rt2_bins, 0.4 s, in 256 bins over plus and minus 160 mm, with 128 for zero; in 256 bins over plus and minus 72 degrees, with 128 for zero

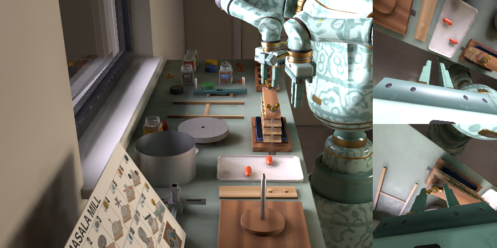R 286 -109 167, 1 1 -100, -37 93 1, 41. L 398 293 249, 0 -1 -100, -22 -98 1, 20. Base. Camera 1072 1487 774, -26 -88 -40, -95 29 -4

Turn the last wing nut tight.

0 128 128 128 128 128 129 125 128 128 128 128 128 128 209 128 128 128
